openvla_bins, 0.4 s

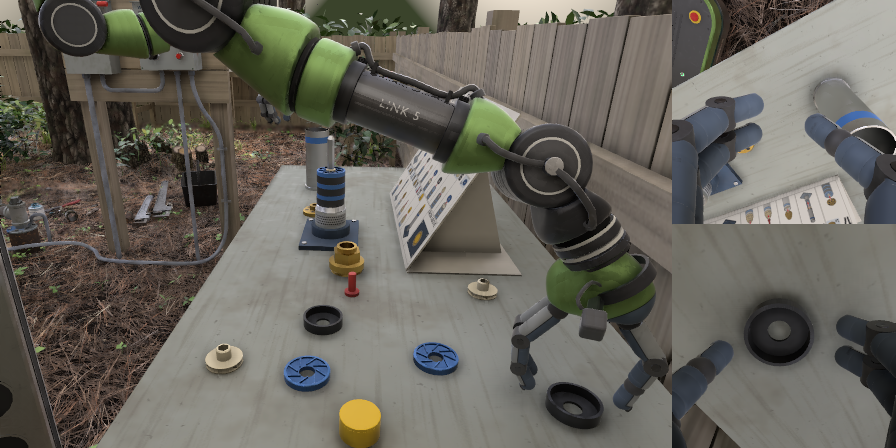R 249 165 484, -1 93 37, -90 -16 40, 72, tips 0 -45 145, 12 44 146, -12 43 145. L -134 -259 1112, -1 93 37, 57 -30 76, 29, tips 0 24 145, 12 -23 147, -12 -23 146. Base. Camera 365, 1 -93 -37

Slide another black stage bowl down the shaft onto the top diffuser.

129 145 133 128 126 128 112 128 133 121 128 123 121 128 122 121 128 128 128 128 128 128 59 128 128 128 128 128 128 128 128 128 128 128 128
